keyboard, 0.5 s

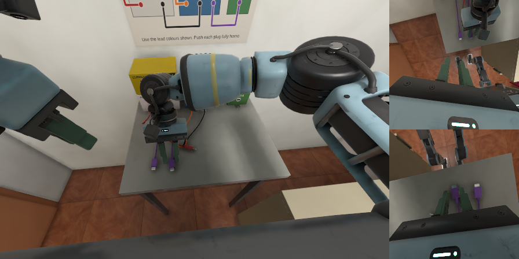R -72 387 190, 6 89 -45, -99 0 -12, 24. L -177 173 119, 5 99 16, 95 1 -33, 21. Base. Head -5 52. Camera 425, 0 79 62, 100 0 0

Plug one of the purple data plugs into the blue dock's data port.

R> a1 f22 w1
